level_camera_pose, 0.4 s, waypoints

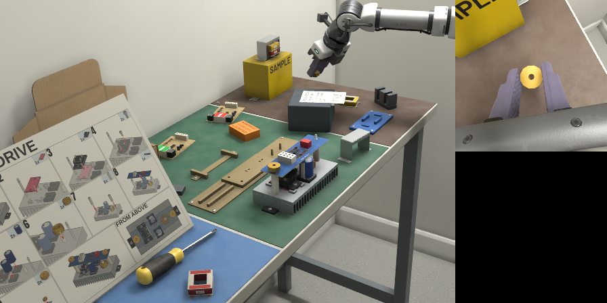R 213 621 1678, -35 82 46, 79 0 61, 25. Base. Camera 697, -3 46 89, 100 7 0
R553655669465582546579500561025 B500500500

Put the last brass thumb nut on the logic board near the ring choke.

R552639664465582546579500561020
